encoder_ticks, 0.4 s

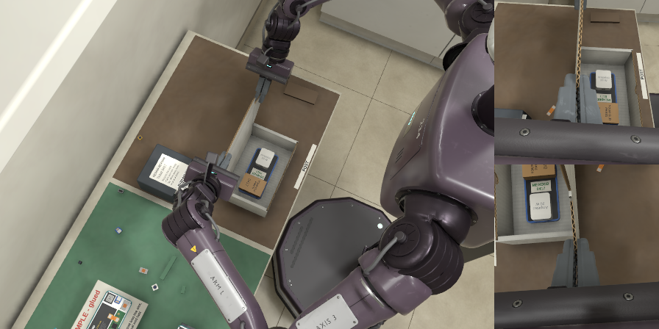R joints 57 52 -79 91 -57 6 32, 470 -144 167, 0 53 -85, 100 0 0, 2. L joints 39 52 -55 96 -56 16 29, 468 81 242, 3 -81 -59, -100 0 -5, 2. Torso joints 882. Base. Camera 296 472 1345, 10 -34 -94, -91 -41 5
2694,2638,1148,3087,1404,2122,2415,2,2496,2635,1427,3143,1416,2235,2373,2,882,0,0,2048

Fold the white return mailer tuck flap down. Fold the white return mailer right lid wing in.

2693,2639,1149,3088,1406,2120,2416,0,2351,2734,1444,3290,1658,2145,2187,0,882,0,0,2048
